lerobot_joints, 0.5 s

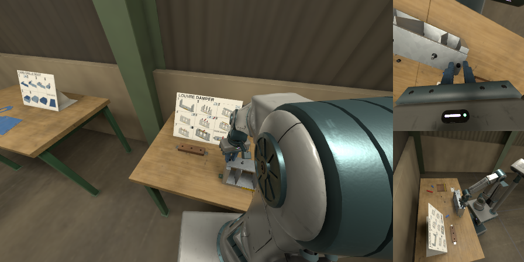R joints 55 -10 53 136 10 51 156, 352 15 176, 0 0 -100, -26 96 1, 20. Torso joints 464. Base. Camera 6 154 679, 72 3 -69, 4 -100 0
{"j1.pos": 55.4, "j2.pos": -9.7, "j3.pos": 53.5, "j4.pos": 135.6, "j5.pos": 10.4, "j6.pos": 51.0, "j7.pos": 155.8, "grip.pos": 18, "t1.pos": 463.8, "forward.pos": 0.0, "left.pos": 0.0, "turn_left.pos": 0.0}

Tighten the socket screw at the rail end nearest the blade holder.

{"j1.pos": 45.4, "j2.pos": -8.0, "j3.pos": 44.9, "j4.pos": 135.4, "j5.pos": 7.1, "j6.pos": 50.9, "j7.pos": 106.9, "grip.pos": 18, "t1.pos": 463.8, "forward.pos": 0.0, "left.pos": 0.0, "turn_left.pos": 0.0}
